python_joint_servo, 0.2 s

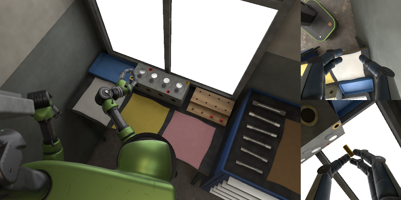R joints -28 13 89 -61 -94 3, 670 -125 187, 92 -32 -22, 39 78 49, 0, tips 0 -9 145, 12 13 147, -12 3 145. L joints 0 4 131 -25 -102 -153, 469 269 214, 0 0 -100, 76 64 0, 40, tips 0 29 146, 12 -28 147, -12 -28 147. Torso joints 648. Base. Camera -28 -263 1247, 44 4 -90, -6 -100 -7
right.servo_j([-0.496, 0.234, 1.554, -1.070, -1.632, 0.055])
right.gripper.move(0.000)
right.move_thumb(0.000, -0.009, 0.145)
right.move_index(0.012, 0.013, 0.147)
right.move_middle(-0.012, 0.003, 0.145)
left.servo_j([0.007, 0.075, 2.295, -0.434, -1.774, -2.667])
left.gripper.move(0.040)
left.move_thumb(0.000, 0.029, 0.146)
left.move_index(0.012, -0.028, 0.147)
left.move_middle(-0.012, -0.028, 0.147)
torso.move(0.648)
base.move(0.000, 0.000, 0.000)

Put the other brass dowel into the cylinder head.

right.servo_j([-0.504, 0.270, 1.501, -1.063, -1.638, 0.119])
right.move_thumb(0.000, -0.005, 0.143)
right.move_index(0.012, 0.007, 0.145)
right.move_middle(-0.012, 0.002, 0.145)
left.servo_j([0.007, 0.074, 2.296, -0.433, -1.775, -2.667])
